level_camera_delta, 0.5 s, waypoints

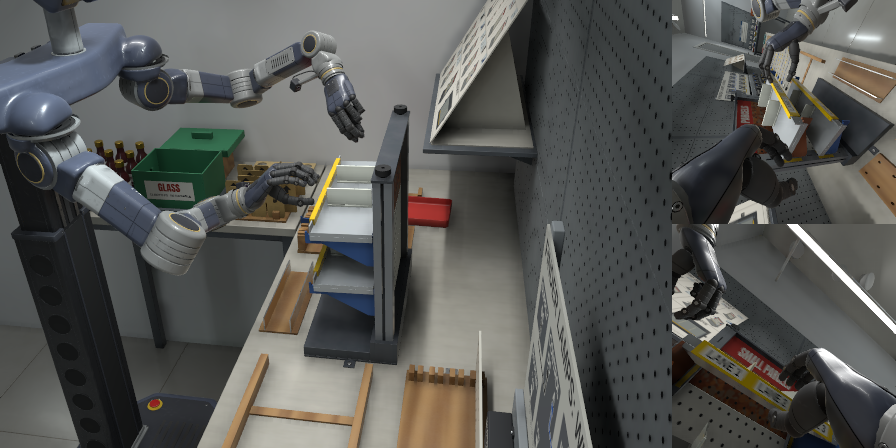R -79 636 1270, 96 21 -18, 21 -98 -4, 42, tips 15 18 124, 21 75 125, 4 75 125, -12 76 122, -28 78 109. L 31 597 1489, 59 80 -11, 18 0 98, 24, tips 15 -27 124, 24 -66 125, 6 -66 125, -10 -40 66, -21 -39 60. Base. Camera 912, -2 50 87, 100 4 0

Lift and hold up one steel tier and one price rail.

R549506489501500500501t500500500i500500500r500500500l500500500 L500500500500500500499t500500499i499500500m500500500r500500500l500500500 B500500500
